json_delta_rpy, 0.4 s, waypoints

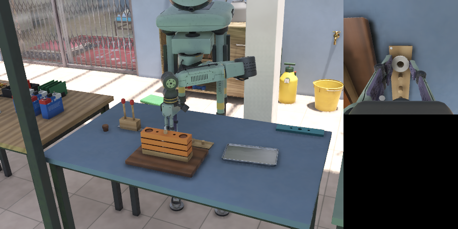R 602 -31 44, 0 0 -100, -97 25 0, 40. Base. Camera 2087 331 826, -88 -22 -42, -21 98 -6

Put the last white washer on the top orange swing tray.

{"arm": {"position": {"x": 52.7, "y": 4.0, "z": 100.7}, "rotation": {"roll": -0.1, "pitch": -0.1, "yaw": 0.6}, "grip": 0.30}, "base": {"forward": -0.1, "left": -0.2, "turn_left": 0.0}}
